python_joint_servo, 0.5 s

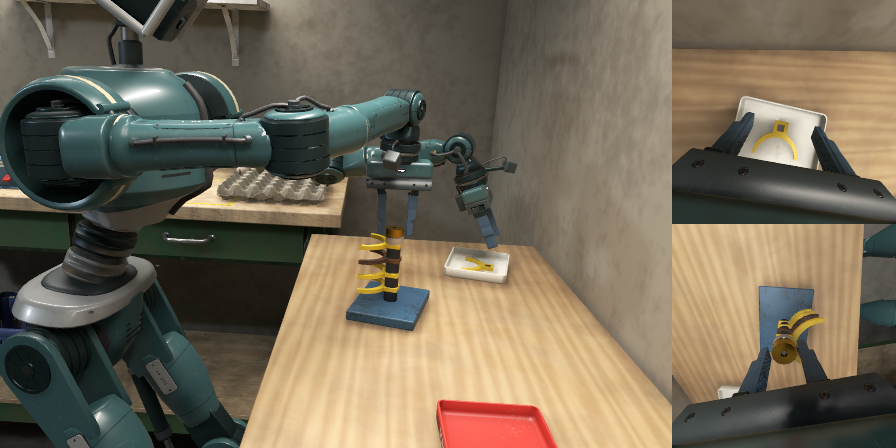R joints 94 -2 -85 68 -89 95 153, 476 79 157, 1 0 -100, -99 -14 -1, 38. L joints 63 35 -41 58 -128 78 1, 673 354 79, 42 -6 -90, -13 -99 0, 80. Torso joints 389. Base. Camera 539 -948 441, -16 95 -27, 98 17 4
right.servo_j([1.635, -0.039, -1.490, 1.195, -1.545, 1.664, 2.663])
right.gripper.move(0.038)
left.servo_j([1.101, 0.606, -0.709, 1.008, -2.227, 1.363, 0.019])
left.gripper.move(0.080)
torso.move(0.389)
base.move(0.000, 0.000, 0.000)

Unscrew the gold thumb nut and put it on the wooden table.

right.gripper.move(0.000)
